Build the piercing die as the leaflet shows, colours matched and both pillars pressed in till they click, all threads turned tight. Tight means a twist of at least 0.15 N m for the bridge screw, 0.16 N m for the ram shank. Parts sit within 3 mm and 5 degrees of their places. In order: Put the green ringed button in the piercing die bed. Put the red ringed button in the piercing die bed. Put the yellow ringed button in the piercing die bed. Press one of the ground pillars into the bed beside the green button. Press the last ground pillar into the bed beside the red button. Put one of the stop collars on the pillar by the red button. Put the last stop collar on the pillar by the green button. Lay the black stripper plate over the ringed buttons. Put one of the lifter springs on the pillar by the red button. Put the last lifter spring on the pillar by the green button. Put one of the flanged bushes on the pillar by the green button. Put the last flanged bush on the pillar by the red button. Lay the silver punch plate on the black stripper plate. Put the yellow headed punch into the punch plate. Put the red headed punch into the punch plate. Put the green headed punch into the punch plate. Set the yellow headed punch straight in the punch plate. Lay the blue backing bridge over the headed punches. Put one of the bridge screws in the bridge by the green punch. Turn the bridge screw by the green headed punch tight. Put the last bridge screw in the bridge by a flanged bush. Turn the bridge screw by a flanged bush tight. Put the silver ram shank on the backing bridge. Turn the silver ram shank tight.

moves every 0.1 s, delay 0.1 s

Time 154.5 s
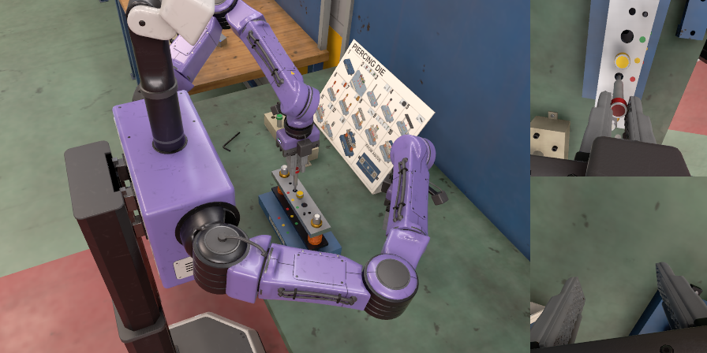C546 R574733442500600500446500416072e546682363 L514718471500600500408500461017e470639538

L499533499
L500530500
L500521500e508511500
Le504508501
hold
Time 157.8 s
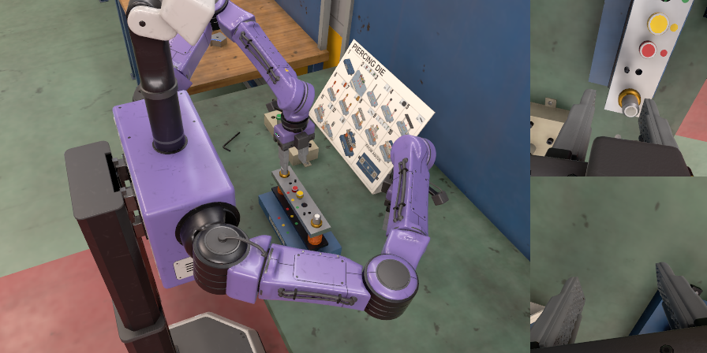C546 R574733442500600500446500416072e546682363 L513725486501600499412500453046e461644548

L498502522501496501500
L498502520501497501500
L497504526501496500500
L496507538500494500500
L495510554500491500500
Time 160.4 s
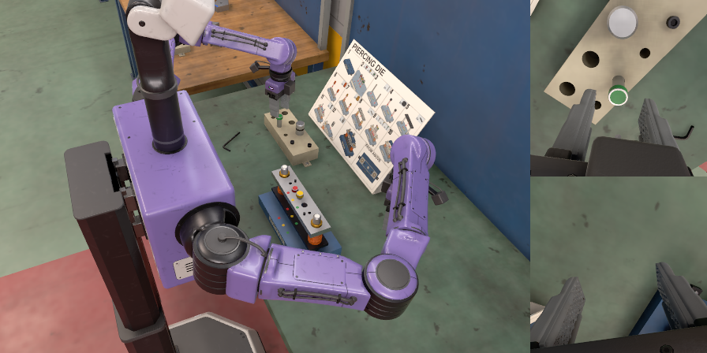C546 R574733442500600500446500416072e546682363 L507742563500600500440500420046e425667562

L500517501
L500511500
hold
hold
hold
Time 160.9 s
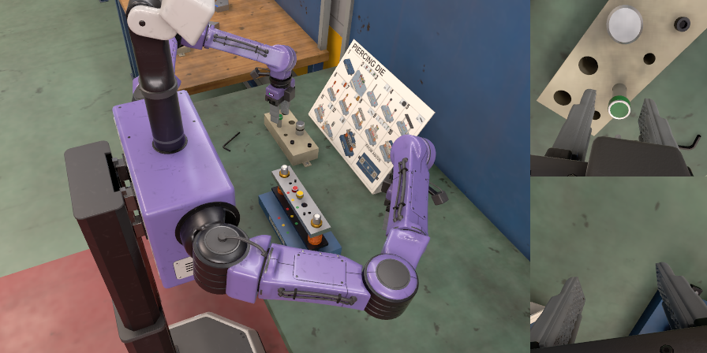C546 R574733442500600500446500416072e546682363 L507748563500600500440500420046e427668562

hold
L499500500500500500460
L500500500500500500460
L500500500500500500460
L500500500500500500479
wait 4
L500489499
L500477499
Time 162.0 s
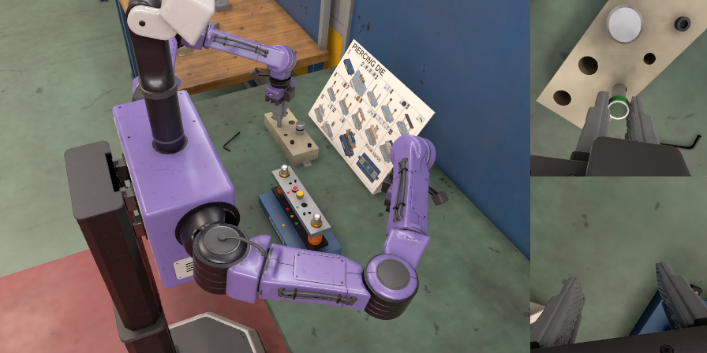C546 R574733442500600500446500416072e546682363 L507748563500600500440500420021e427668562

L500459499
L500446495500501500500
L503444478500503500500
L506450457500506500500
L509461436500509500500
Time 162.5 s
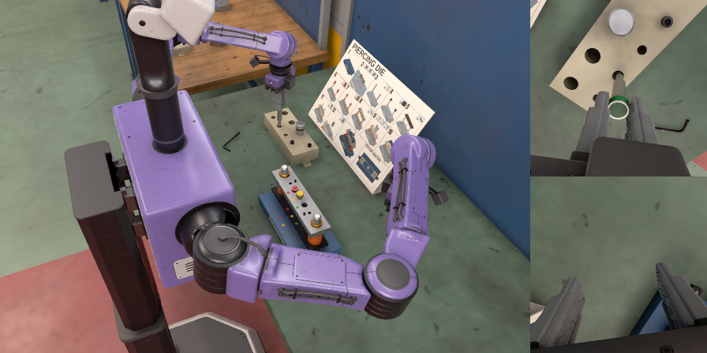C546 R574733442500600500446500416072e546682363 L507734562500600500439500421021e424666562

L510469423500511501500e520479497
L511474416500513501500
L511477413500513501500
L511478412499513500500
L510478412499513500500e543464485
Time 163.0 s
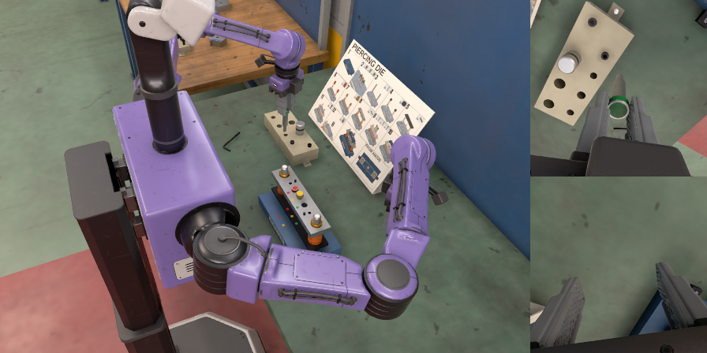C546 R574733442500600500446500416072e546682363 L511720532500600501428500431021e434655559

L510478412499512500500e547464480
L510479412499512500500e550465475
L510481414499512500500e551466470
L510483419499512500500e549470467
L508487435499510500500e539477471
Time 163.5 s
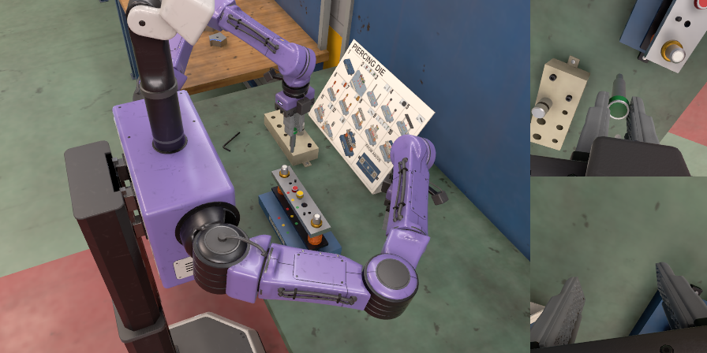C546 R574733442500600500446500416072e546682364 L515712499500600500418500443021e453641549

L506491450499507500500e530484476
L505493457499506500500e526488478
L505493457499506499500e526489476
L505494457500506500500e526490475
L505495460500506500500e523491476
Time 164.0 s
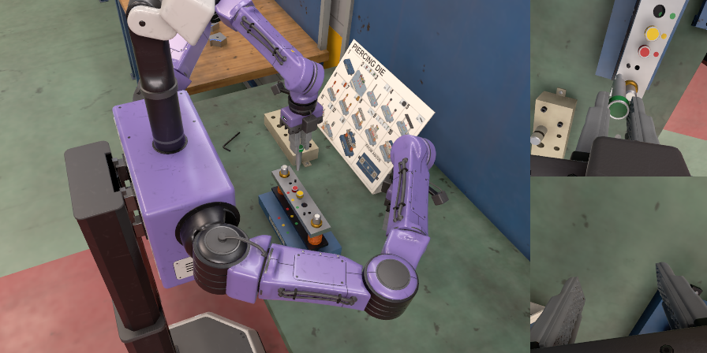C546 R574733442500600500446500416072e546682363 L517709481500600500413500451021e462636542

L505498464500505500500e521494478
L504500467500505500500e520495480
L503502471499504499500
L503505473499504500500
L503509474499504500500
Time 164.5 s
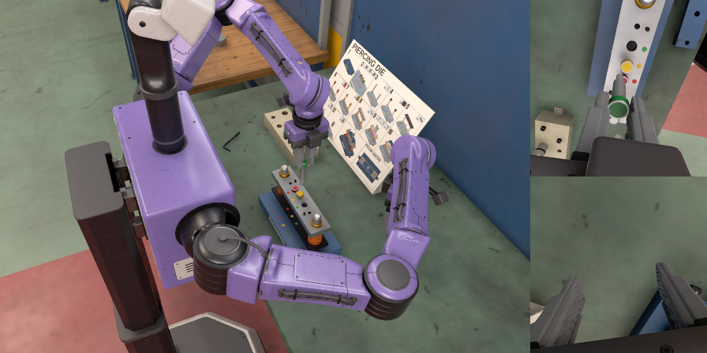C546 R574733442500600500446500416072e546682363 L519708467500600500409500458021e471634533

L503513475500504500500
L502512481
hold
hold
L500500499
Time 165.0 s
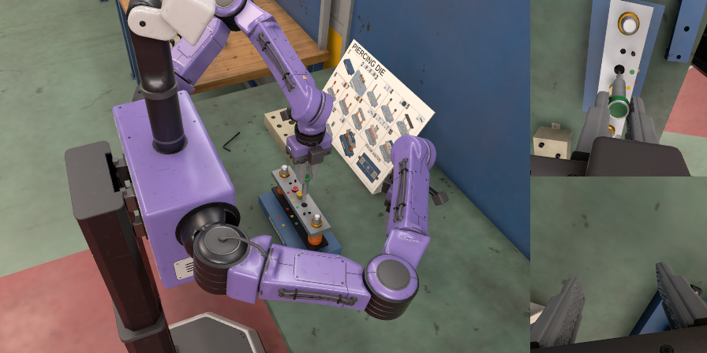C546 R575733442500600500446500416072e546682363 L520712458500600500408500461021e477634526

hold
hold
L500506499500500499500
L500513500
L500520500
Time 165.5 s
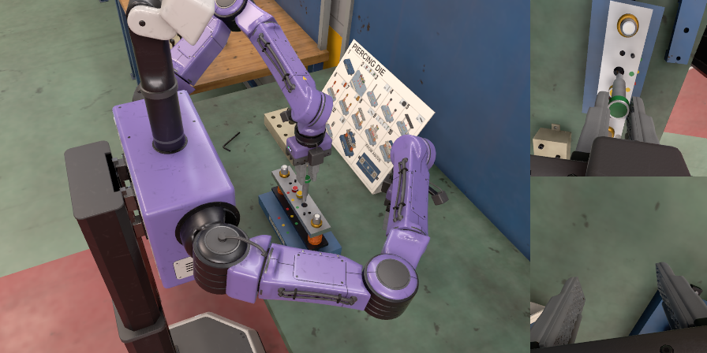C546 R574733442500600500446500416072e546682363 L520713458500600500408500461021e477634526

L500524500500500499500e508511501
L500529500e510514501
L499533500e512515500
L499533500e512515499
L499529500
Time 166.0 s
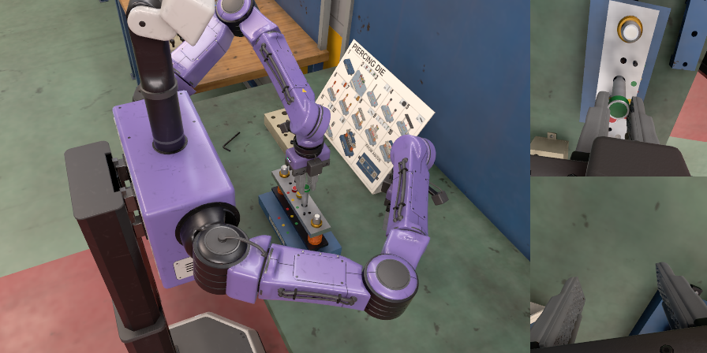C546 R574733442500600500446500416072e546682363 L520722458501600500408501461021e480638526

L500520500
hold
hold
hold
L499500500
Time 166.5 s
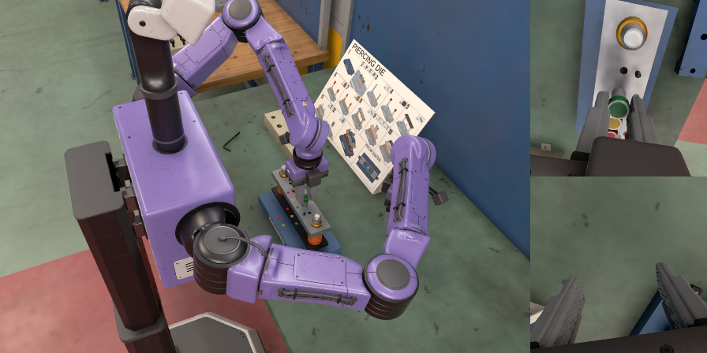C546 R574733442500600500446500416072e546682363 L520730458501600500408501461021e483641526

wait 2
L499504500499500499500
L499509501498500499500
L499514501497500499500
L499515501
L500511500
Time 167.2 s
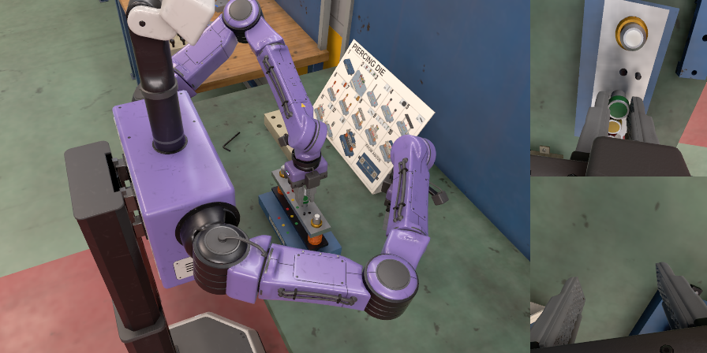C546 R574733442500600500446500416072e546682363 L520732458502600498408502461021e483642527

L499506500500500500500
L499505500
hold
hold
hold
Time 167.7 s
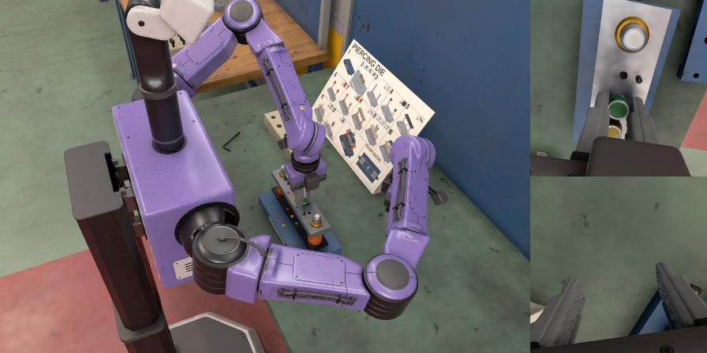C546 R574733442500600500446500416072e546682363 L520734458503600497408502461021e483643527

L500502500
L500500500500500501510
L500499500500500501504
hold
hold
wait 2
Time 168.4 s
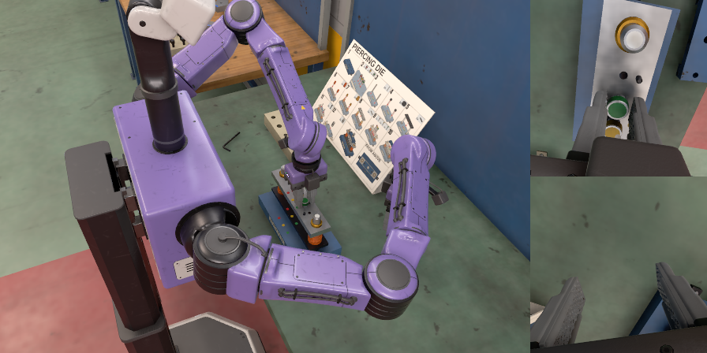C546 R574733442500600500446500416072e546682363 L520734458502600497408501461025e483643527

hold
L502498501502500501500
L503497500503500502500
L503496500
hold
L500499499
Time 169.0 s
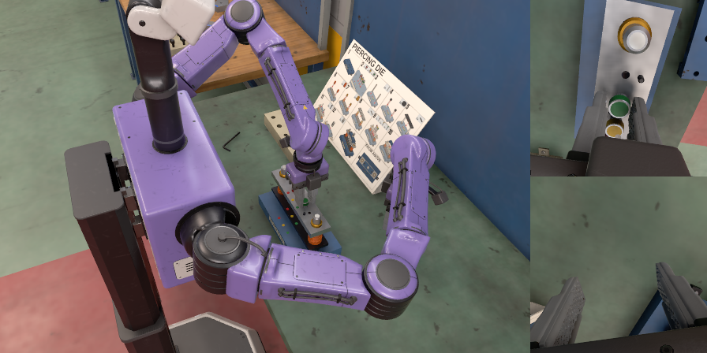C546 R574733442500600500446500416072e546682363 L520733458501600500408501461025e484643525

L498500499
L496500499
L495500498
hold
hold
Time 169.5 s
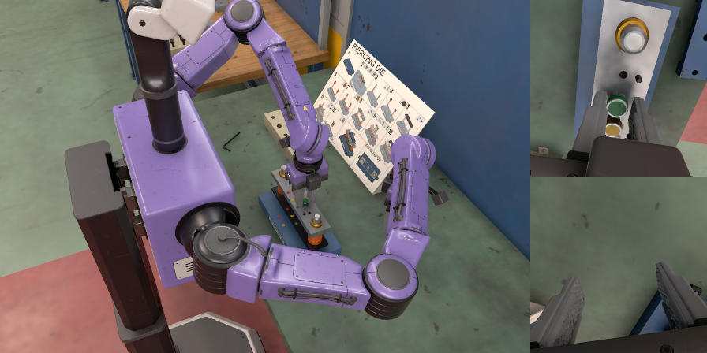C546 R574733442500600500446500416072e546682363 L520733458500600500408500462025e484642525

hold
L499500500
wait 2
L499500500500500501500
L500501501
hold
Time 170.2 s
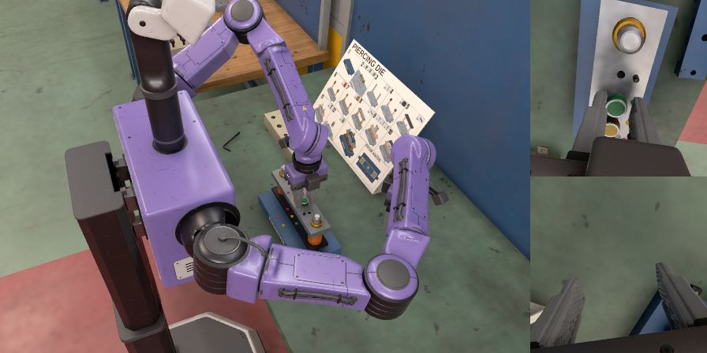C546 R574733442500600500446500416072e546682363 L519733457501600500408501461025e484642525

hold
L501500501
hold
hold
L501500501e500504503
hold
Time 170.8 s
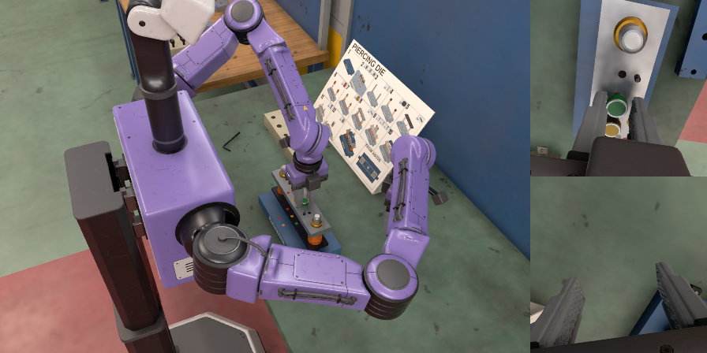C546 R574733442500600500446500416072e546682363 L519733458500600500408500461025e484642525

L501500500
L501499500
L501499500
L501500500
L501500501
L501500501
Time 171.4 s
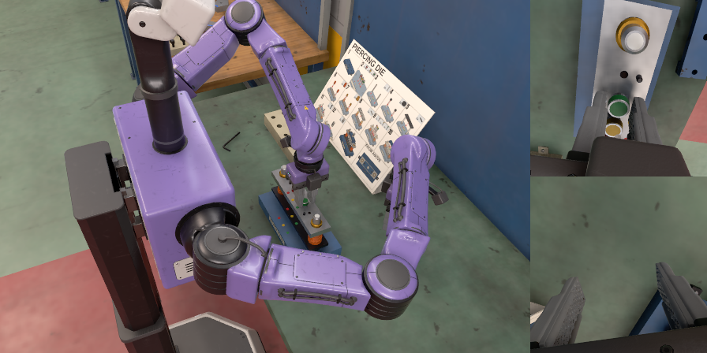C546 R574733442500600500446500416072e546682363 L520733458500600500408500461025e484643525

L501500501
hold
hold
L501500500
L502500501
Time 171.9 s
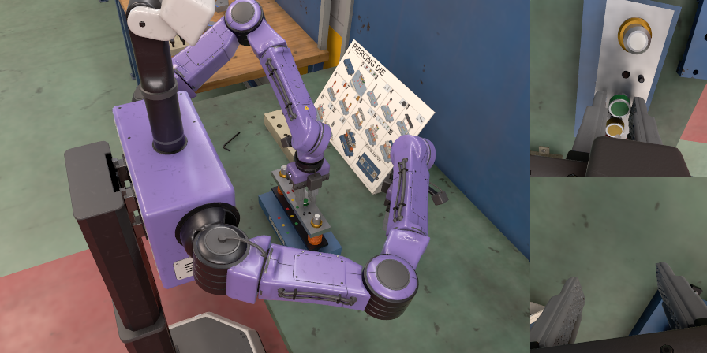C546 R574733442500600500446500416072e546682363 L520733458500600500408500461025e484643525

hold
L502500501
hold
hold
L500500500
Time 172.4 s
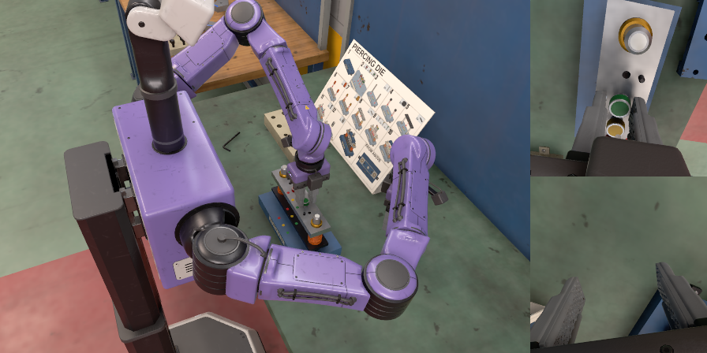C546 R574733442500600500446500416072e546682363 L520733458499600500408499462025e484643525

L498500499
L496500498
hold
L496500498
hold
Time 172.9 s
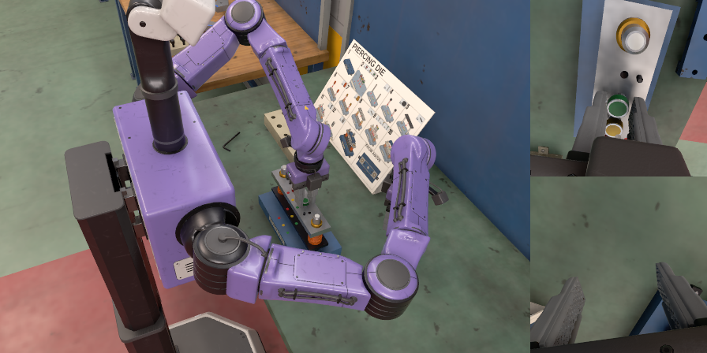C546 R574733442500600500446500416072e546682363 L520733458500600500408500462025e484643525

L498500499
hold
L498500500
hold
hold
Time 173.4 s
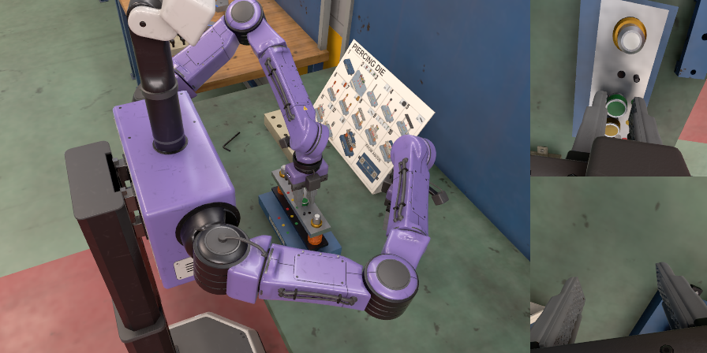C546 R574733442500600500446500416072e546682363 L519733457500600500408500462025e484643525

L498500499
hold
L498500499
L497500499
hold
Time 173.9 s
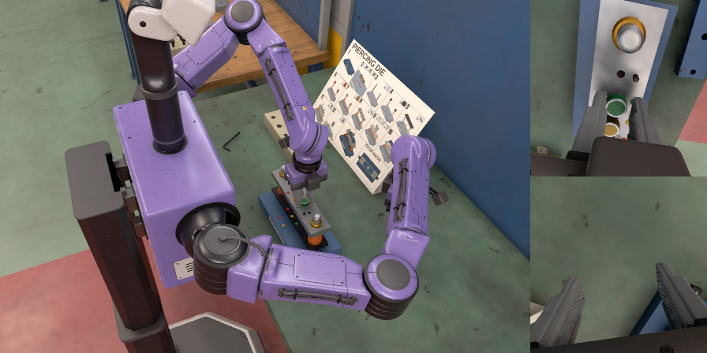C546 R575733442500600500446500416072e546682363 L519733457500600500408500461025e484642525

hold
hold
hold
L500502501
L502503502
L503504502
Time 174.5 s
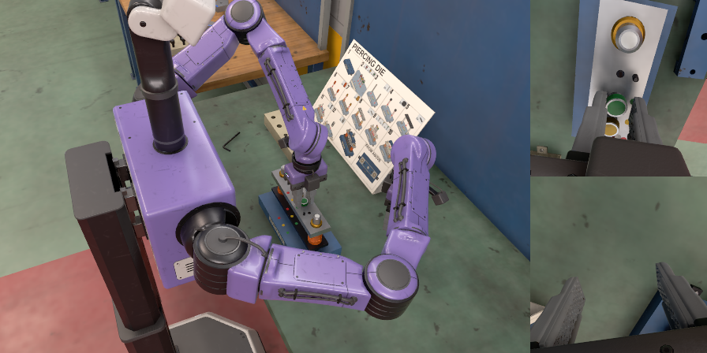C546 R574733442500600500446500416072e546682363 L519733457500600500408500462025e484642525

hold
hold
hold
hold
L500500500500500500475
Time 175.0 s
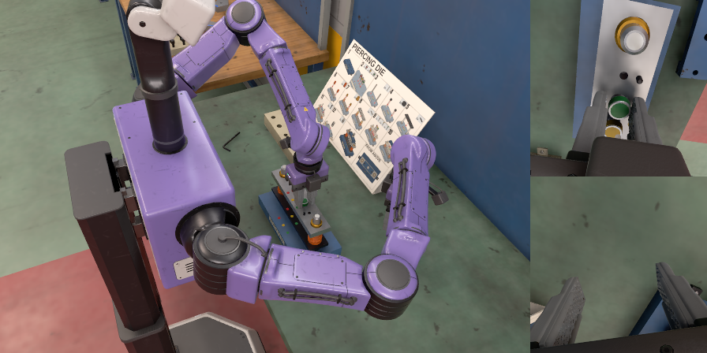C546 R574733442500600500446500416072e546682363 L520734458500600500408500462025e484643525

hold
hold
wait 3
L500498500501500500500
L500497500
L500496500502500501500
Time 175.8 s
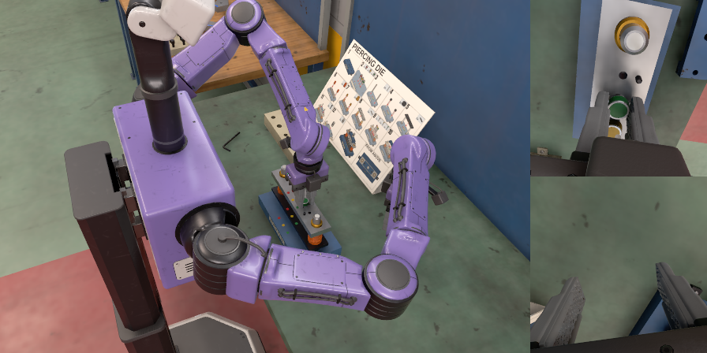C546 R574733442500600500446500416072e546682363 L520734458500600500408500462021e484643525

L500497500502500501500
hold
L500500500
L500503500501500500500
L500505500
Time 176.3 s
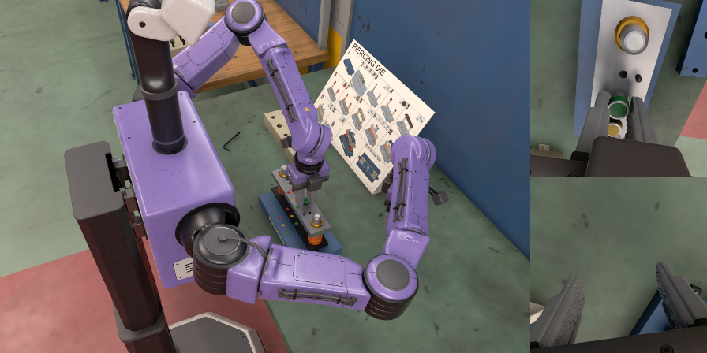C546 R574733442500600500446500416072e546682363 L520733458499600502408500461021e484642524

L500507500
L500507500
hold
hold
hold
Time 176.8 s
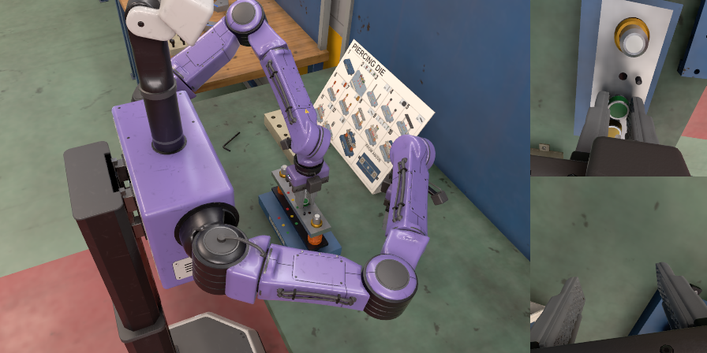C546 R574732442501600500446500416072e546682363 L520734458499600503408501462021e485642523

hold
R497503503502497504500 L500503501
R491505505505494509500 L500501501
R483509509509488516500 L500500501
R476512512511484522500
R475511511511484522500
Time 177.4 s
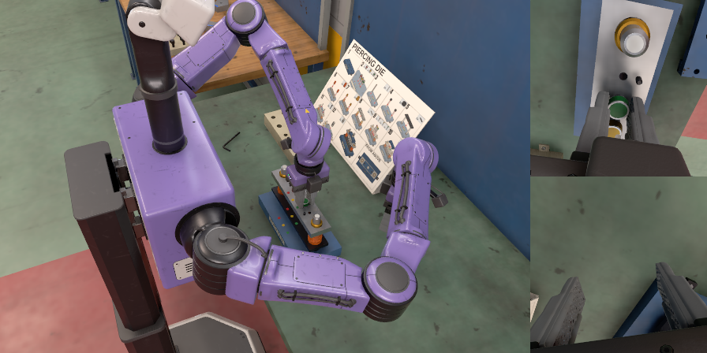C546 R571734444491599505452500412072e546684363 L520734458499600503408500462021e485642523

R479509510508487519500e498517507
R487505506505492512500e499512505 Le501502502
hold
R497501501
hold
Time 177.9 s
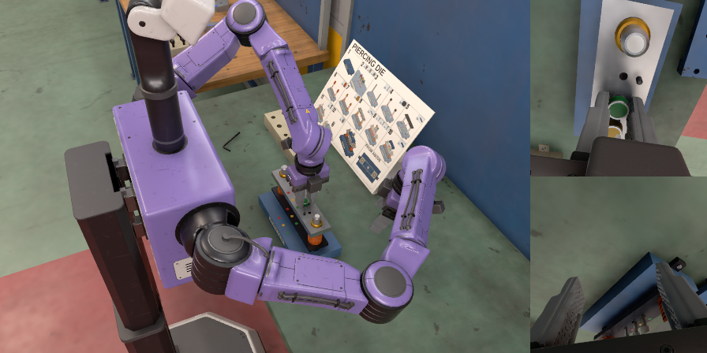C546 R565737447470595511466500406072e545689365 L520734458498600503408500461021e485643523

hold
L500499500
L500498501
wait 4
R497501507500495500500
R493501515500490499500
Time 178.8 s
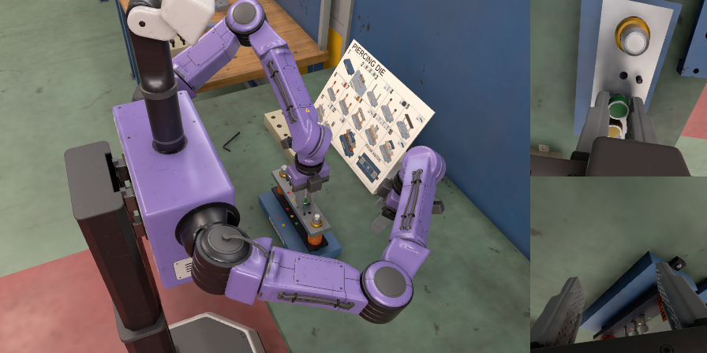C546 R565737447470595511465500406072e545689365 L520734458498600502408500461021e485643524

R487502528500480498500
R482502539500473497500
R478502547500467496500e498503556
R476502551500464496500
R476502552500464496500
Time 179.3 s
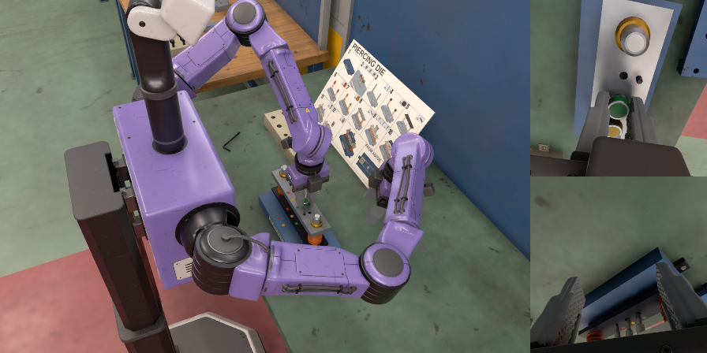C546 R560738457470595503490500401072e546689377 L520734458499600503408500461021e485643524

R477502551500465496500
R481502544501470496500
R485502534501477497500e486502540
R491501520501486498500
R495501510501493499500
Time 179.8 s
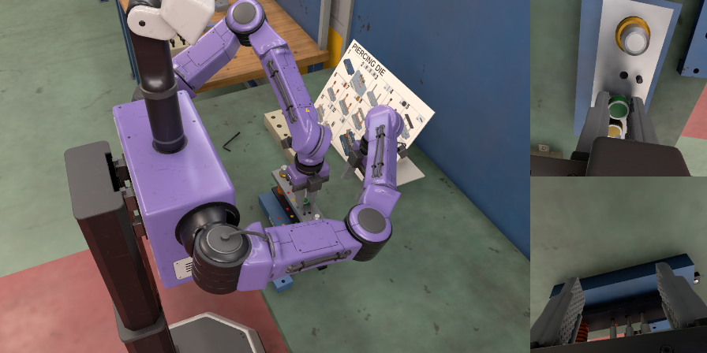C546 R552739475476597491533500406072e542689399 L520734458499600502408500461021e485643524

hold
R500500501
hold
hold
L500500500500500502500
L500500500500500504500
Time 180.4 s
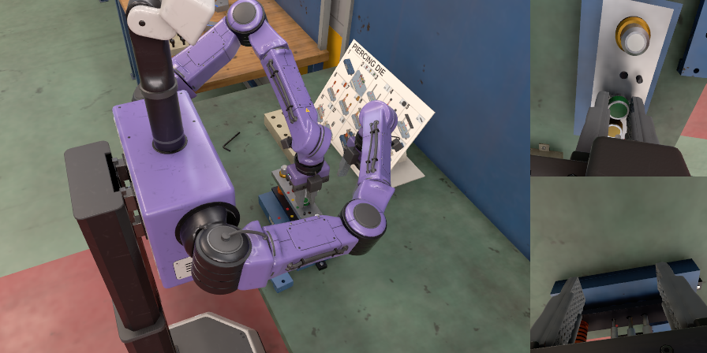C546 R551739478477597491539500408072e540690402 L520734458499600503408500461021e485643524

hold
hold
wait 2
L499500500
L499501500
L499503500
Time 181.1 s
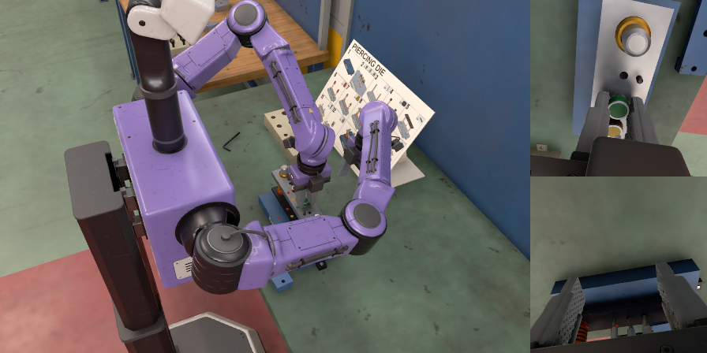C546 R551739478477597491539500408072e540690402 L520734458495600503408497462021e486643523

L500504500
L500505500
hold
L499503500
hold
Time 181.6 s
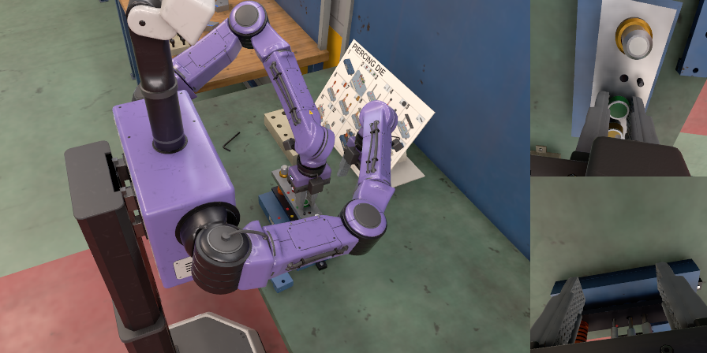C546 R551739478477597491539500408072e540690402 L520735458495600503408497461021e486644523

hold
hold
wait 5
L499500500500500500511
hold
hold
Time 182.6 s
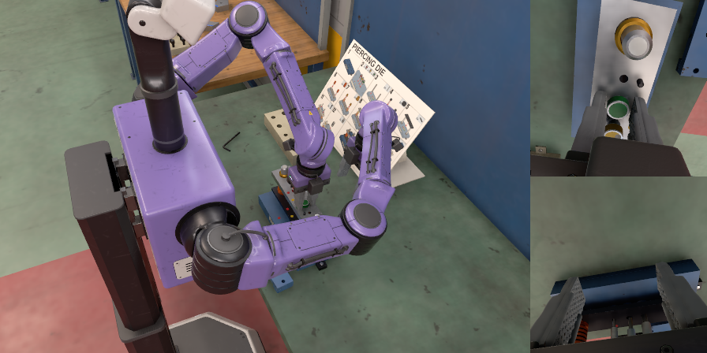C546 R551739478477597491539500408072e540690402 L520736458495600503408497462032e486644523

hold
L498498503
L496495509499500498500
L493494515498500497500
L491495520497500496500e481499525
L491497518e484502522
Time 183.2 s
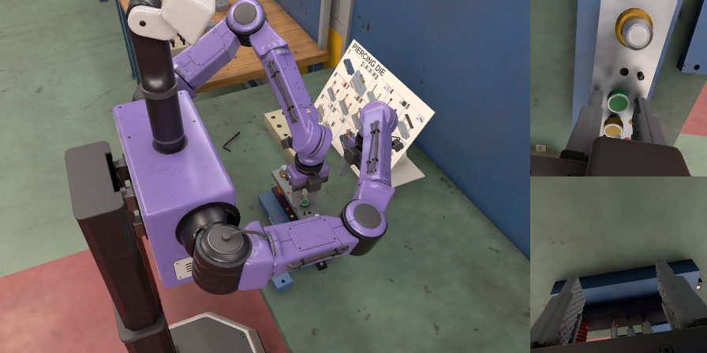C546 R552739478477597491539500408072e540690402 L519735460497600502408498462032e484643525

L494499512499500498500e489502515
Le495501507
hold
L500500499500500500500
hold
